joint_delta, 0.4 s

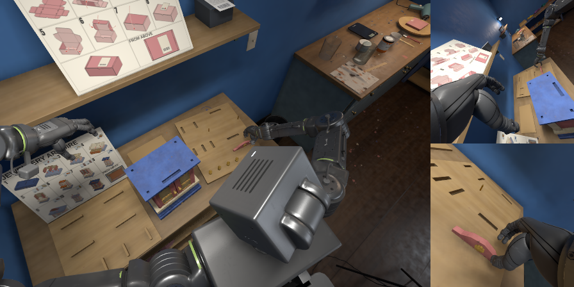R joints 75 58 -123 86 25 -22 82, 523 -356 81, -1 0 -100, 100 3 -1, 32, tips 13 17 104, 20 61 105, 5 62 105, -8 34 56, -18 32 51. L joints 129 75 -95 99 127 -77 -25, 452 299 590, 10 -14 -98, -55 82 -17, 66, tips 13 0 105, 20 -78 106, 5 -79 105, -8 -33 55, -18 -33 50. Torso joints 911. Base. Camera 46 138 1069, 46 -27 -85, -46 -89 4

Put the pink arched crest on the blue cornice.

R425474548441442521538490t500504500i500494500m500494500r500500500l500500500 L500500500499500500500501t500500500i500500500m500500500r500500500l500500500 B500500500
